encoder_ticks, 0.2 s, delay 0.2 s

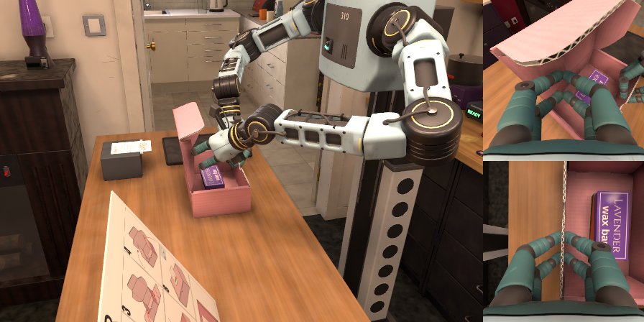R joints 58 34 -87 103 73 -57 65, 392 4 56, -1 47 -88, 100 2 -1, 0, tips 19 -7 130, 19 6 130, -19 5 130, -19 -7 130. L joints 32 61 -53 113 70 -32 79, 507 126 147, 52 -62 -59, -77 -64 -1, 0, tips 18 5 130, 19 -7 131, -19 -7 131, -19 6 131. Torso joints 815. Base. Camera 624 973 570, -22 -86 -45, -97 24 1
2708,2433,1061,3219,2874,1403,2788,0,19,-7,130,19,6,130,-19,5,130,-19,-7,130,2412,2739,1448,3333,2846,1689,2943,0,18,5,130,19,-7,131,-19,-7,131,-19,6,131,815,0,0,2048

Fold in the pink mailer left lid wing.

2708,2433,1062,3218,2877,1404,2782,0,18,14,117,19,-28,104,-19,-28,104,-19,28,104,2419,2772,1520,3126,3411,1376,2205,0,18,3,129,19,-4,129,-19,-3,129,-19,2,129,815,0,0,2048
